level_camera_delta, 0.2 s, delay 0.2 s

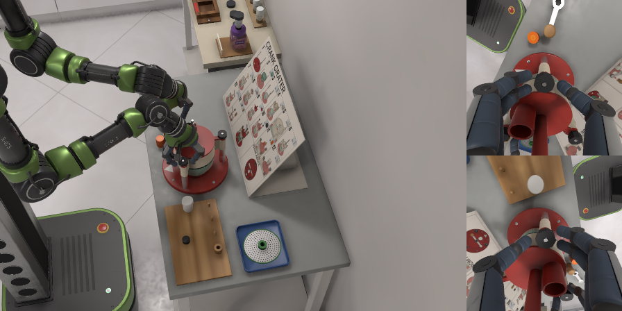R -124 1412 984, -1 100 0, -100 -1 2, 35, tips 0 -27 145, 12 25 147, -12 25 147. L -155 1413 1131, 0 100 0, 76 0 65, 35, tips 0 27 146, 12 -25 147, -12 -25 146. Base. Camera 1570, 1 82 58, 100 -2 0

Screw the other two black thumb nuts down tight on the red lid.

R501502500500477499488t500510500i500495500m500495500 L501500501501443500491t500495500i500505500m500504500 B500500500
